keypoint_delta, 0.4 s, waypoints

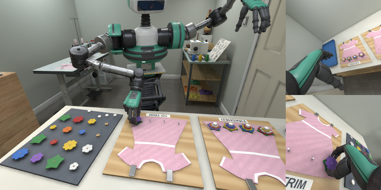R -48 429 589, 0 100 -2, -33 -2 -94, 44, tips 15 16 125, 24 75 125, 6 76 125, -10 43 56, -22 41 51. L 462 43 702, 0 100 0, -13 0 99, 96, tips 15 12 123, 21 -106 124, 4 -106 125, -13 -107 122, -28 -104 102. Base. Camera 1264, -1 45 89, 100 3 0

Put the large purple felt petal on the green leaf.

R500505501496500485506501513t500506500i500496500m500497500r500500500l501500500 L500500500 B500500500
